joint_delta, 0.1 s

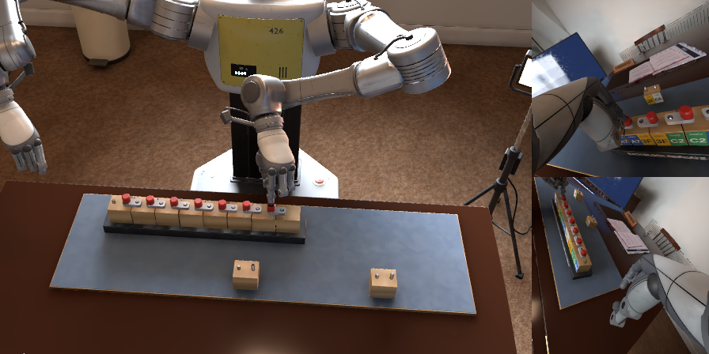R joints 113 103 -106 111 121 -53 -19, 557 -450 182, 0 0 -100, 76 65 0, 16, tips 16 28 123, 17 74 124, 6 47 80, -11 43 71. L joints 108 43 -103 140 52 -100 148, 551 56 112, 32 2 -95, -86 -41 -30, 0, tips 22 -47 87, 18 -53 135, 7 -47 80, -11 -43 72. Torso joints 503. Base. Camera 1442 102 1116, -69 -5 -72, -7 100 1

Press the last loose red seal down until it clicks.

R501498501497502497500501t500500500i500500499m500500500r500500500 L496503502494509512488500t500500500i500502500m500500500r500500500 T498 B500500500
